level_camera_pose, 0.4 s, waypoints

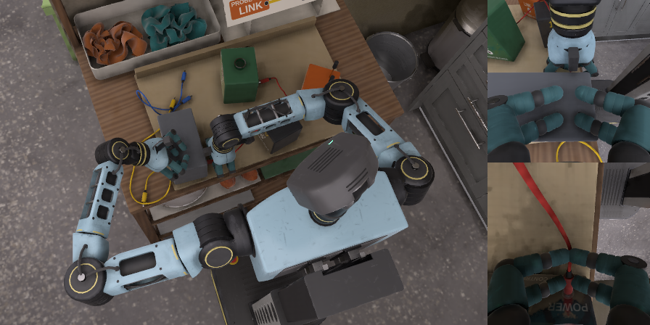R 21 1372 478, -5 100 -1, 32 1 -95, 0, tips 19 -5 108, 19 6 108, -19 10 108, -19 -11 108. L -71 1270 456, 75 62 22, 28 0 -96, 12, tips 19 14 109, 19 -14 109, -19 -14 108, -19 15 108. Base. Camera 2285, 6 94 33, 100 -7 0
R505843370495600499532501405000t500500500i500500500m500500500r500500500 L482818364575562522528500404012t500500500i500500500m500500500r500500500 B500500500

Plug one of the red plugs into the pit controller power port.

R503843369494600498533500405001t500506495i500489491m500490492r500510492 L482819364576561522528500404012m500500502r500501503
